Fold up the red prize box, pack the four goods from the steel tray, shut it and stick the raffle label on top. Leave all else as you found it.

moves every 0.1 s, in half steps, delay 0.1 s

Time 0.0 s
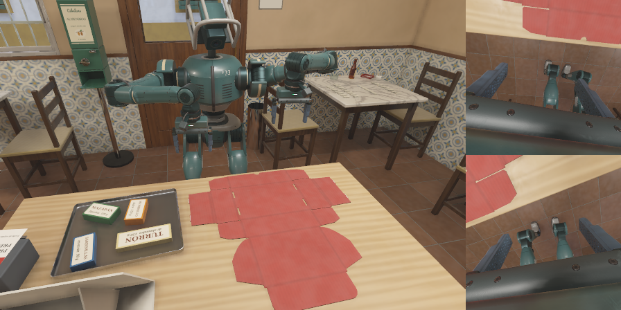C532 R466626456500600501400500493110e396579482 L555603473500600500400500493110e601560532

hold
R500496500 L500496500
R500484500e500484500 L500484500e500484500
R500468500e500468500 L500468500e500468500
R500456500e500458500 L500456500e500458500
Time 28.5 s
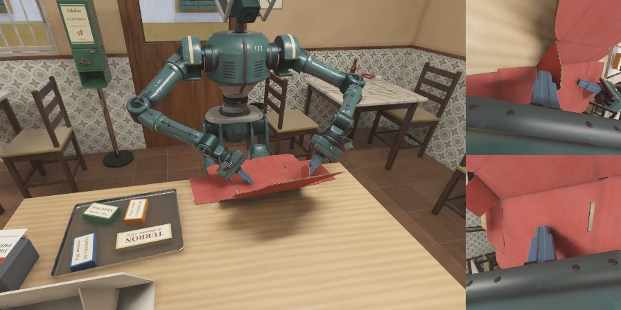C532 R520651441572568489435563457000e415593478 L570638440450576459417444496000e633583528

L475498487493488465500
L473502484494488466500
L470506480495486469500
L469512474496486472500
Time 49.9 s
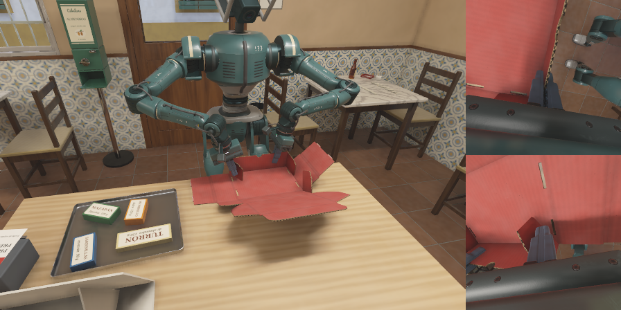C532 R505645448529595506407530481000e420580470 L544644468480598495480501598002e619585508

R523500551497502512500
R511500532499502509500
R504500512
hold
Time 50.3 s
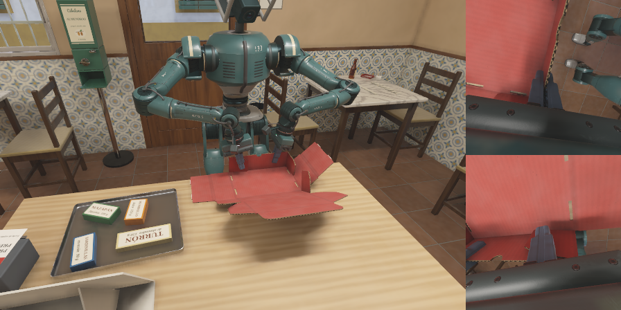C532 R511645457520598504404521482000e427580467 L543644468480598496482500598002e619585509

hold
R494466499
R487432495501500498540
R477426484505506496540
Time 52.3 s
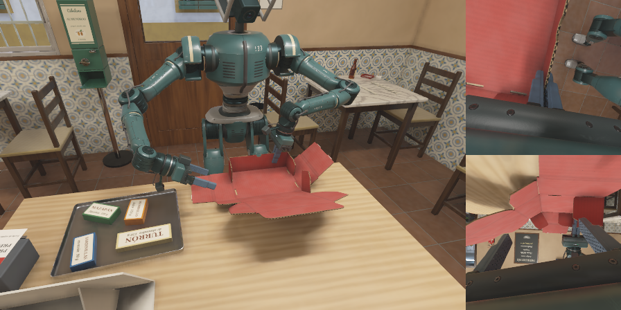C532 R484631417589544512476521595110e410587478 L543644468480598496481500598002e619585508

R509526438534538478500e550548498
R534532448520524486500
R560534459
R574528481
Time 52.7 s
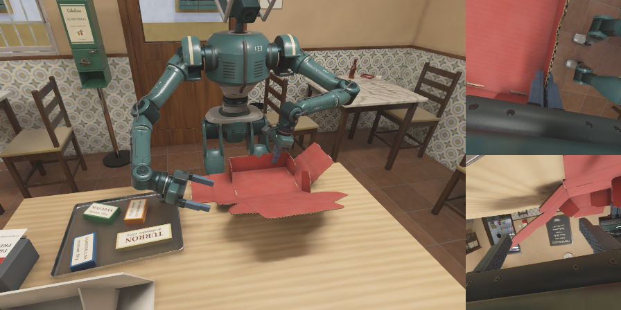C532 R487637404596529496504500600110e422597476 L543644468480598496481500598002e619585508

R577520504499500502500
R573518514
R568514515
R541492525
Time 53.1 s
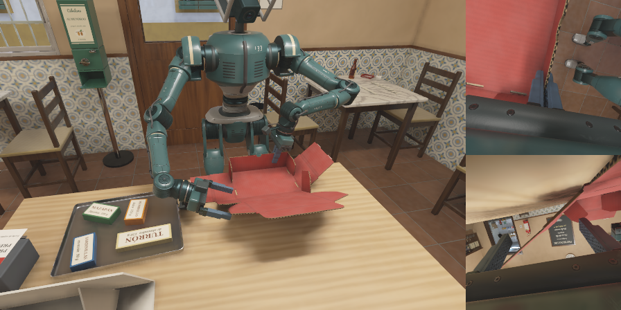C532 R503642403596529496504500600110e433600473 L543644468480598496481500598002e619585508

R507470539
R490462548
R491464550e431486526
R494468550500496500500
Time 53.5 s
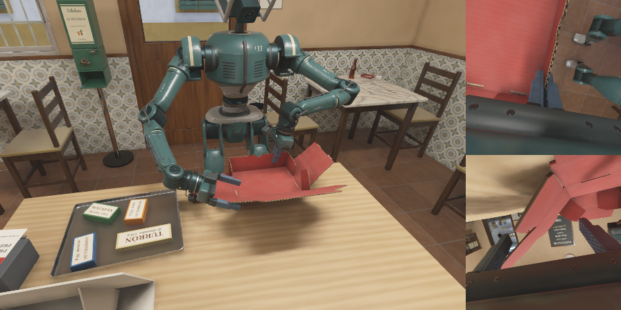C532 R507638411596529495505500600110e424601478 L543644468480598496481500598002e619585508

R495474551500490500500
R496478549500478500500
R497480547500468500500
R499486544500470500500
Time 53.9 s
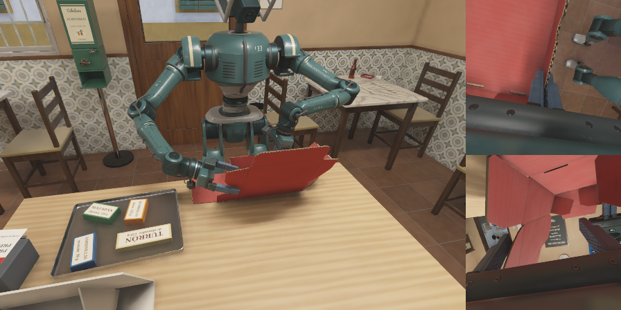C532 R506632422596530503497500600110e414598481 L543644468480598496480500598002e619585508

R503496541500478500500
R505506535500488500500
R507514527
R504522516
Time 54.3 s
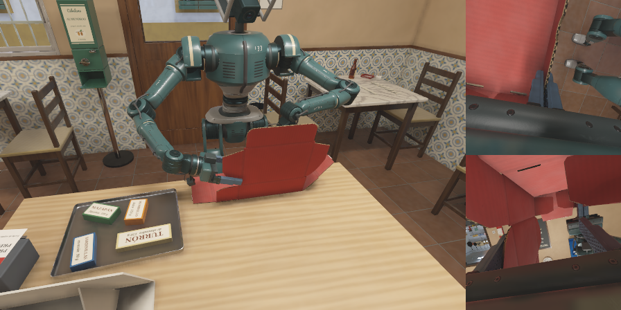C532 R506630430594529518481500598110e414597481 L543644468480598496480500598002e619585508

R503526507
R502524501
R500518500
R498514499
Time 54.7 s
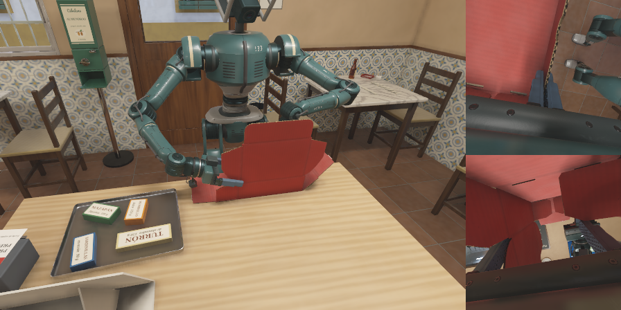C532 R507634432594529519481500598110e415599482 L543644468480598496481500598002e619585508

hold
hold
hold
R497514501 L500502500497500501522
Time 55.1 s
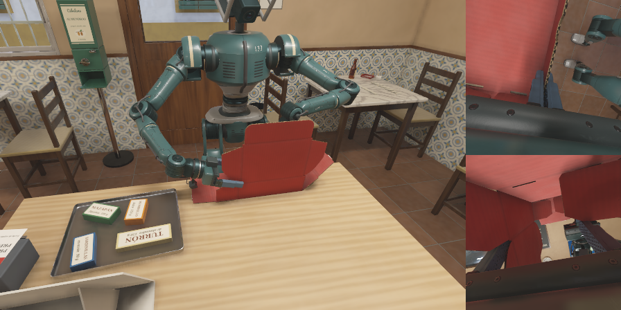C532 R507635432594528519481499598110e416600482 L543644468480598497481499598002e619585508

R497516501 L500496500
L497468501
L496438500500498500500
L500432504502494504500e509468496
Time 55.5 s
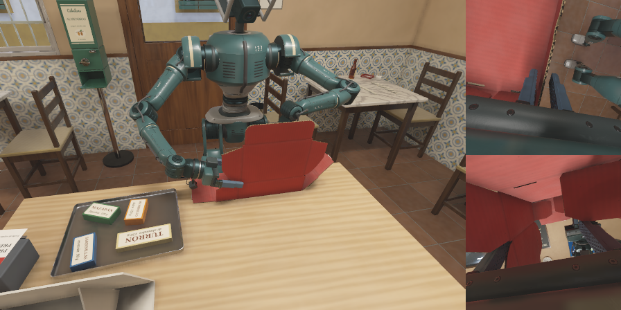C532 R507635432594528519481499598110e416600482 L543641468479598496481500598025e619584508

L506438513508488510500e522470511
L520458521515474521500
L532478528522460529500
R500514500 L538492534524454533500
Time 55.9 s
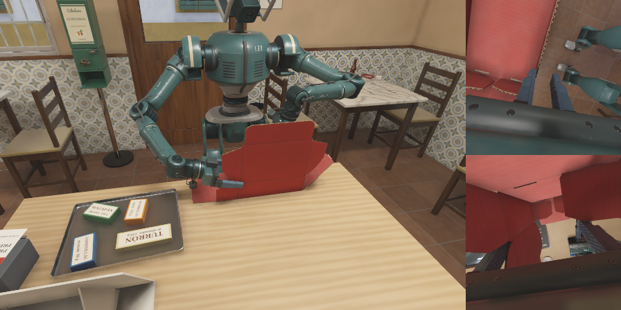C532 R507635432594528519481498598110e416600482 L545628471472596499470492595024e624579511

L538494534524452533500
L538494534524454533500
L541494534524454533475
L543500530524454533500
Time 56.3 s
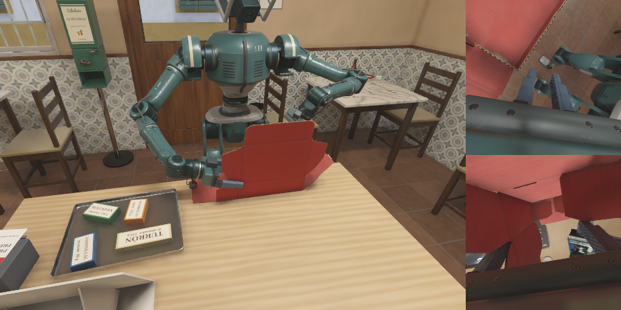C532 R507635432594528519480498598110e416600482 L553626479449586501444465576024e635580530

L545508522524454533500
L552518515524454533500
L558528509523454532500
L559534503523454532500
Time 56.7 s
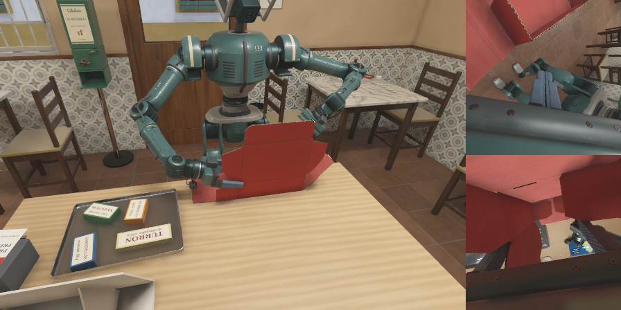C532 R507635432594528519480498598110e416600482 L563628484429570494435438544000e641576550

L561536499524454533500
L560538496524454533500
L560538496523454532500
L556536492523456532500
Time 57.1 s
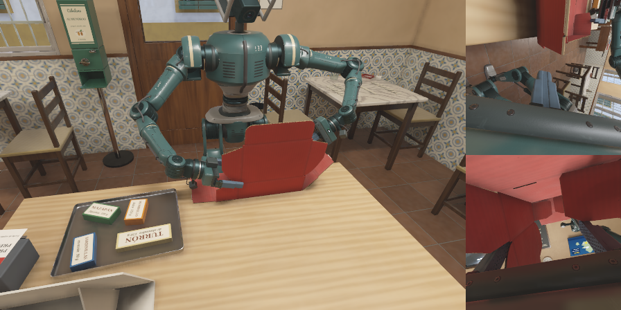C532 R507635432594528519480498598110e416600482 L576635485418553478444417509000e642573561

L552530480520460528500
L538518448513480517500
L526506418506502506500e489546440
L519498402500512500500e483552420
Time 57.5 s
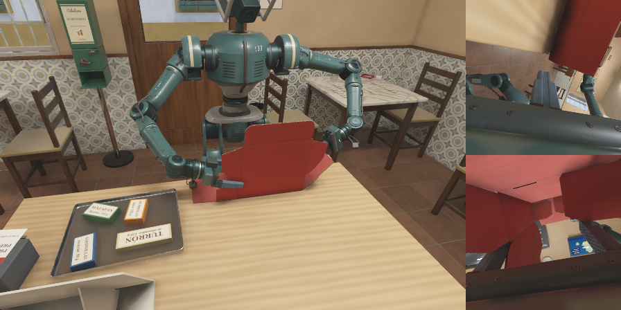C532 R507635432594528519480498598110e416600482 L587642479417541463463409484000e641577561

L518496399500512500500e474552415
L517496401500510500500
L515498409500510500500
L509500442
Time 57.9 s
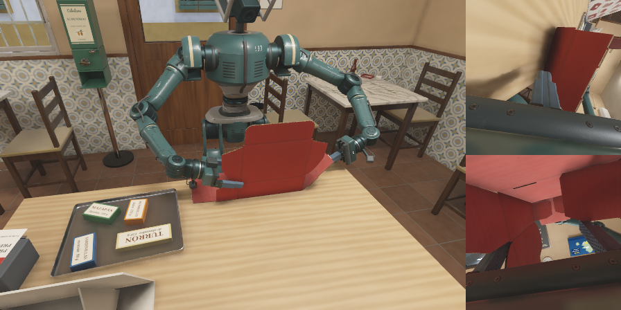C532 R507635432594528519480498598110e416600482 L592641458413540471462408487000e636588542

hold
hold
hold
L490488497493506496514
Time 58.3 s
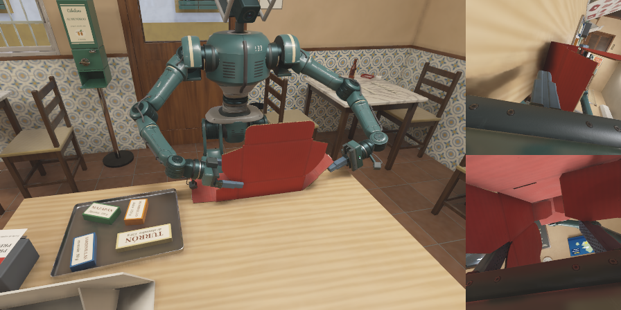C532 R507635432594528519480498598110e416600482 L593641450412540473462408488000e633591534

L481472493484512495526
L477466491481514496500
L477470491484512495530
L476478493489506496500
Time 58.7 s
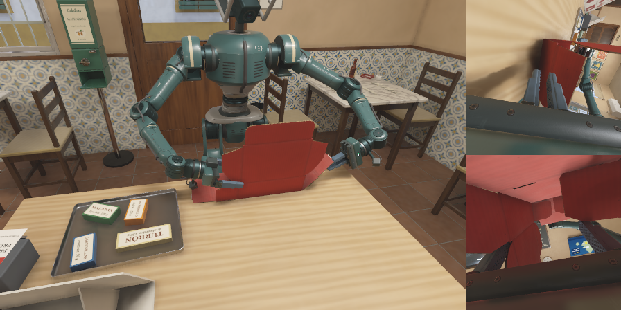C532 R507635432594528519480498598110e416600482 L589636449412540475459409499017e633590534

L475486495495502497526
L475488495497500498500
L471488494497500498518
L462490494498500496500
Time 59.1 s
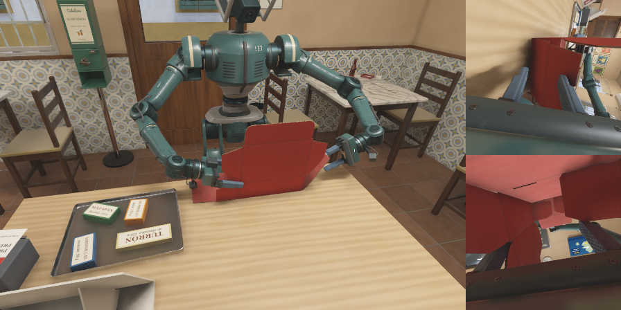C532 R507635432594528519480498598110e416600482 L584632448412541476456410506052e633589534

L452492490498500496509e501492491
L444494488499498495500
L440494487500498493505
L440498487501498491500
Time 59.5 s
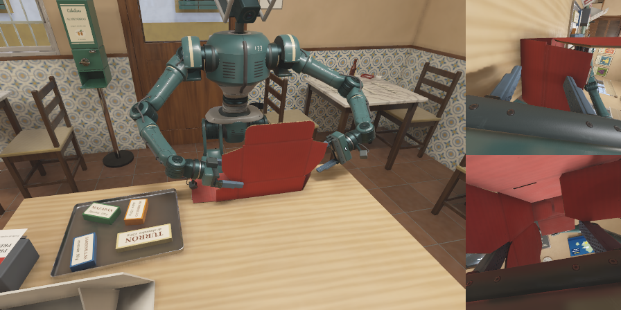C532 R507635432594528519480498598110e416600482 L574630446414544474453412507069e633587532

L444502488501498487500
L451512489501496479500
L460518490502494473500
L472522493503494467500
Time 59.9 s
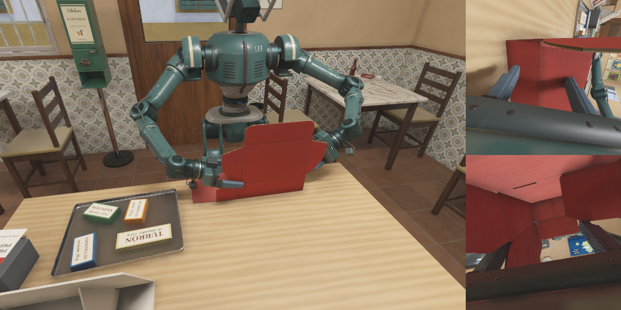C532 R507635432594528520480498598110e416600482 L562631444420553473444418506074e632586528

L483524497503494464491
L491524499501492463500
L498524499501492463485e494462471
L503524499499490462500
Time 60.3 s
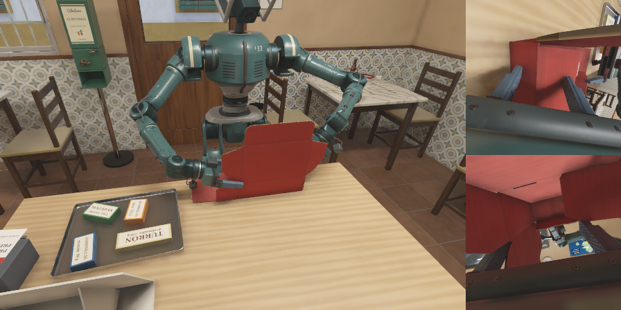C532 R507635432594528519480498598110e416600482 L558635443438572469424435501066e631580522

L504522500497490463489
L506532501494490464500
L509532501491488464487
R498512499498500503500 L509518501488488465500
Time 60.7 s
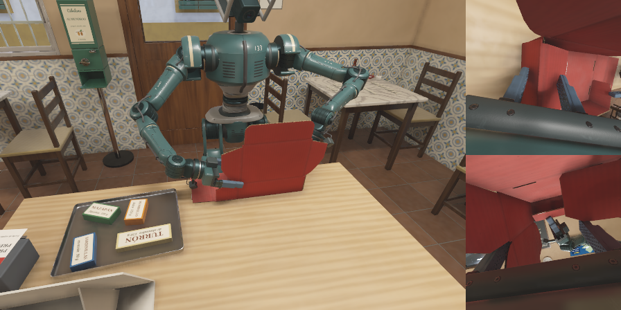C532 R507635432594528520480498598110e416600482 L558639443461584462410457497047e630574517

R498510499501500503500 L511514502488488465490
R498508499502500504500 L512514500487486467489
R498504499502500504500 L512510500486484468490
R498502499502500501500 L510506499485482470500
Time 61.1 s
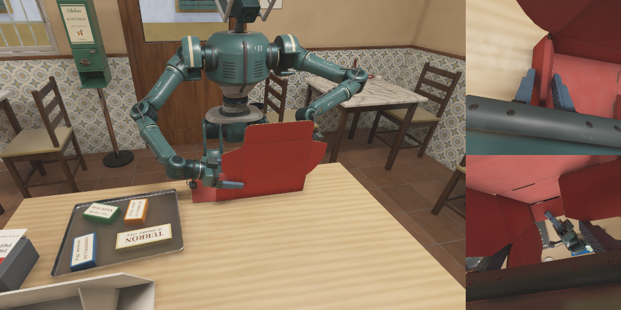C532 R507636432594529521480494598110e416600481 L560642443487586450402480491027e627575513

L505502499487482476479
L505500499492488490500
L505500499495494504500
hold
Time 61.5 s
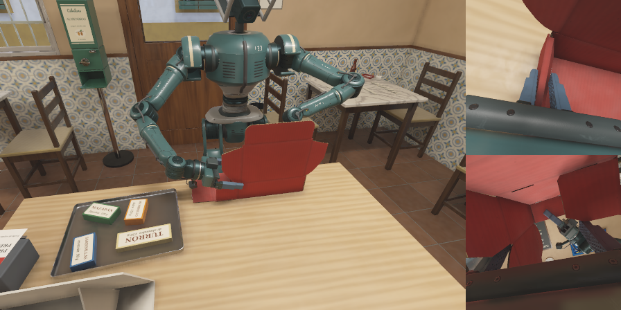C532 R507636432593528521480493598110e417600481 L561641443506581442402494481018e623578509

hold
L503502499
L503502499501500498500
L504502500503500490500
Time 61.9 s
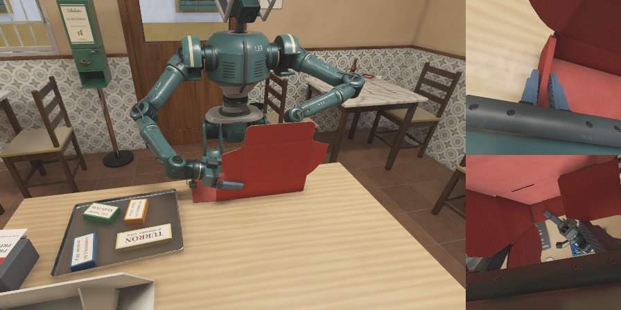C532 R507636432593529521480493598110e417600481 L562641443505580441402491480016e623578510

L506504501504500481500
hold
hold
L504504500503498495500
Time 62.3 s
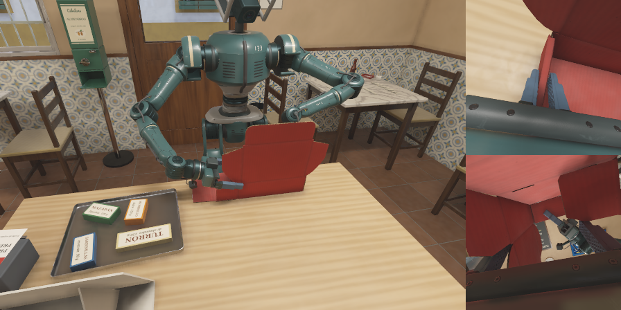C532 R507636432593529521480493598110e417600481 L562641443509580441402497481016e622578509

hold
hold
L504502500501498503500
L503500499500500512500e512496512
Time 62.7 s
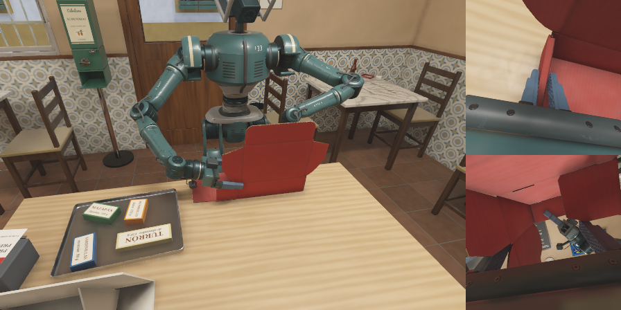C532 R507636432593529521480493598110e417600481 L562641443510580441402498481016e622578508

L498498499499500518500
L494496499496500519500
hold
L496496500499500506500
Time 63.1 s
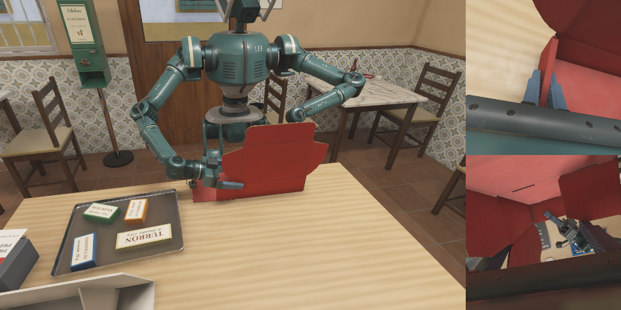C532 R507636432593529521480493598110e417600481 L562641443502580440403488481012e625578512

hold
hold
L500498500501500498500
L502500501502500489500
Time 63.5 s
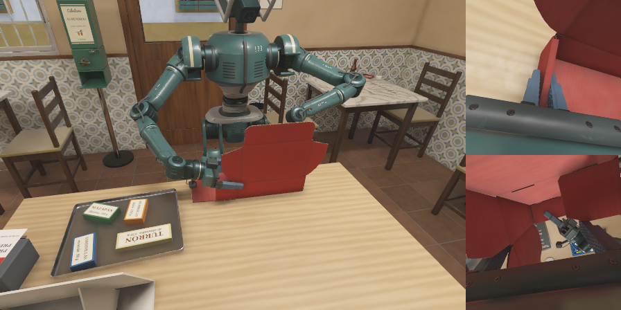C532 R507636432593529521480493598110e416600481 L562641443501580440403487481012e625578512

L502500501504500486500
L503500499504500486500
L504502500503498488500
L504502500501498494500
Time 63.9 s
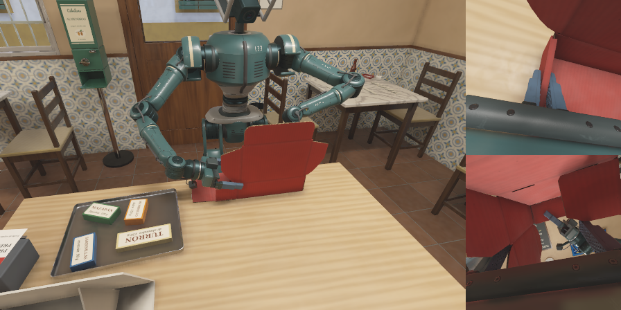C532 R507636432593529521480493598110e417600481 L562640443509581442402497481010e622578509

hold
hold
L500508500501498498505
L500516500
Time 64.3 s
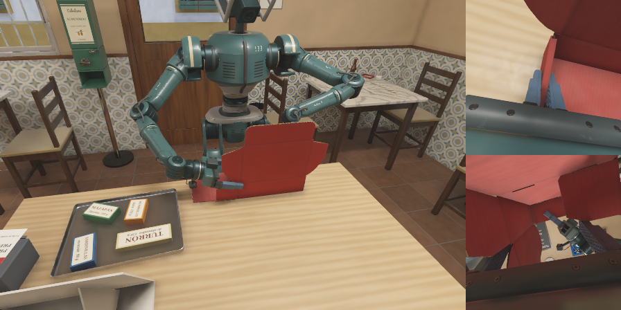C532 R507636432593529521480493598110e417600481 L563641443511581442402500481009e622578508

L500522500e496502495
L502528501
L502536501503498499505
L502540501
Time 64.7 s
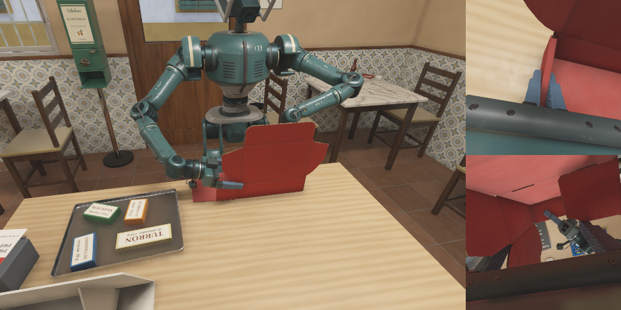C532 R507636432593529521480493598110e417600481 L562642443511580441402500481009e621577508

L502538501
L503538502
L503536502
L504538500
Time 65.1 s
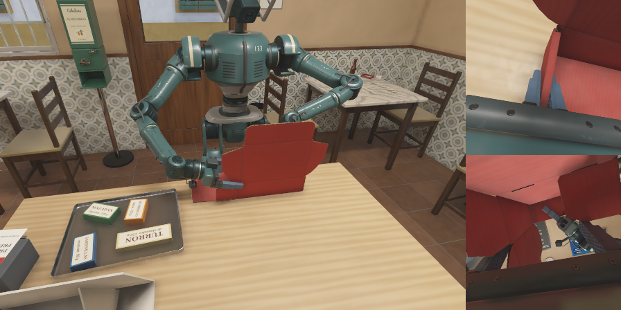C532 R507635433593529521480493598110e417600481 L562646443511580441402500481009e621580508

hold
L504530500
L504530500
L504530500500498500500
hold
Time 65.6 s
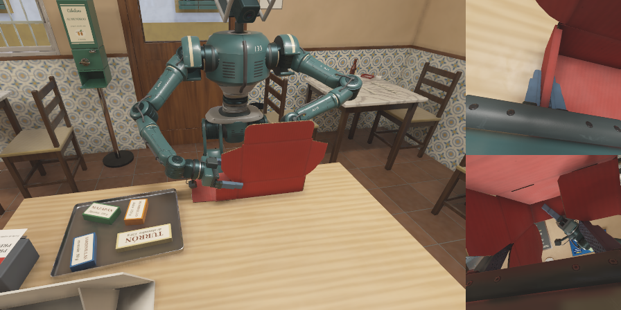C532 R507635433594529521480493598110e417600481 L562647443511581442402500481009e620580508

hold
L504534500
L504538500
hold
L504538500
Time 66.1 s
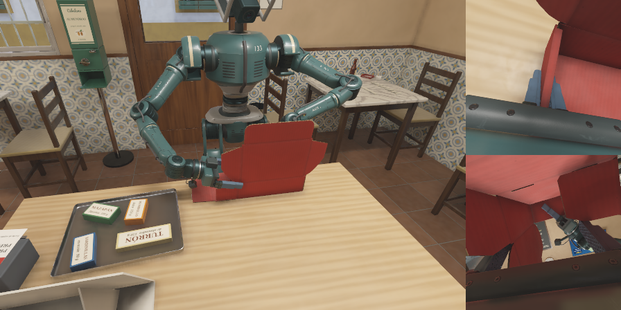C532 R507635433594529521480494598109e417600481 L562647443511581443402500481009e620580508

hold
hold
hold
R493488489497500501500 L504532500498498499490
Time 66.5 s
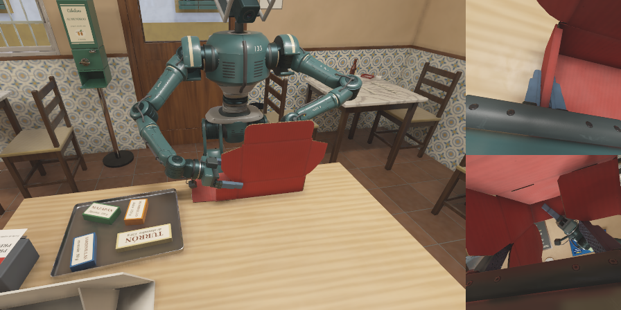C532 R507635433594529521480493598110e417600481 L562647444511581443402500481009e620580508

R480472479493500500500 L503526499
R451466473491500499500e474474501 L504520498
R424474471492500498500e468474507 L504514498
R411486470e475480506 L504506498
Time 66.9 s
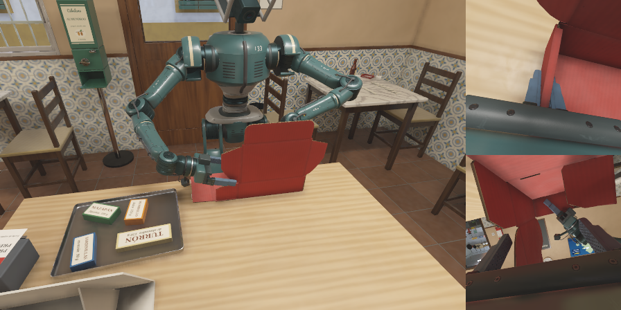C532 R499630429593530519480498598110e413597481 L562647444511581443402500481009e620580508

R414492469496498500460 L502502497
R437498469478490501460 L502500497
R464506471461478502460
R481512473451472504460
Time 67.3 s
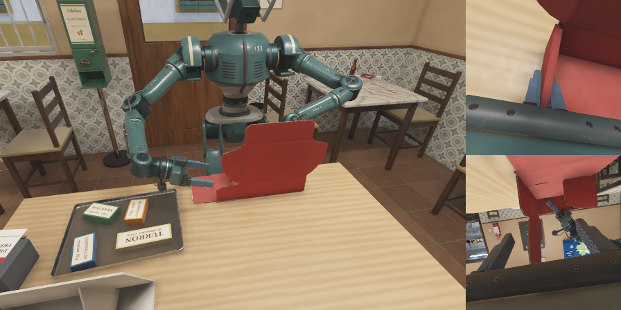C532 R483629422593532521475510596096e410593481 L563647443511581443402500480009e621580508

R487512471447472503460
R491514472447472503460
R494516471447470503460
R497518470447470503460
